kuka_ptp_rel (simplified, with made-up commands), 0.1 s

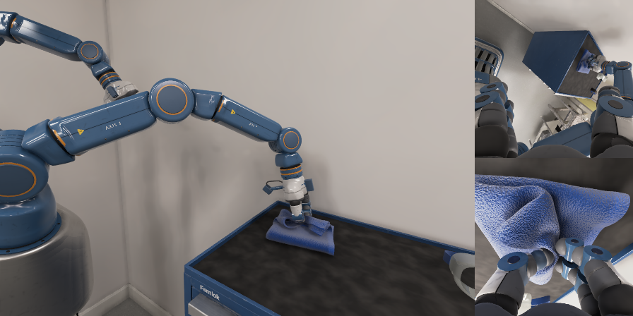R joints 22 52 -30 54 -3 53 -49, 522 -600 1005, 6 -27 -96, 97 23 0, 1, tips 0 -12 111, 15 12 114, -15 12 115. L joints -58 9 -15 114 4 38 163, 339 -117 1261, 23 -53 -82, 50 -66 56, 115, tips 0 72 116, 15 -71 117, -15 -71 117. Torso joints 246. Camera -103 -807 1305, 81 55 -21, 57 -82 2

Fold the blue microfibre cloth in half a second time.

R: PTP_REL {A1 -0.09, A2 0.11, A3 0.00, A4 -0.32, A5 -0.01, A6 0.27, A7 0.12}
R: GRIP(0.0)
R: SET_thumb({thumb_x 0.0, thumb_y -1.6, thumb_z 1.1})
R: SET_index({index_x 0.0, index_y 0.5, index_z 1.0})
